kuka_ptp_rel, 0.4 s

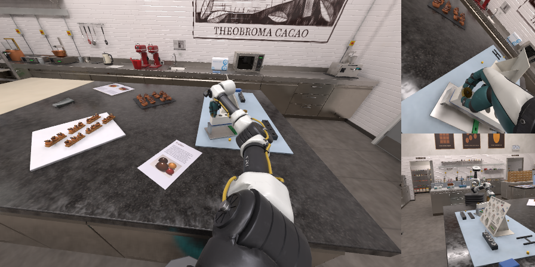R joints 30 75 61 55 -71 13, 382 -788 165, 0 0 -100, 73 -68 0, 21, tips 15 29 124, 24 65 126, 6 66 125, -10 40 66, -21 39 59. Torso joints 346. Base. Head -58 34. Camera 55 -83 563, 41 -70 -58, -85 -53 3

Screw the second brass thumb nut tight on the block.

PTP_REL {A1 15.76, A2 -13.52, A3 -5.11, A4 -35.65, A5 -14.27, A6 25.95}
GRIP(4.9)
SET_thumb({thumb_x 0.6, thumb_y 3.8, thumb_z -1.5})
SET_index({index_x -0.2, index_y -1.9, index_z -0.5})
SET_middle({middle_x 0.2, middle_y -2.0, middle_z -0.7})
SET_ring({ring_x 0.1, ring_y -0.1, ring_z -3.8})
SET_little({little_x 0.8, little_y 1.0, little_z -3.8})
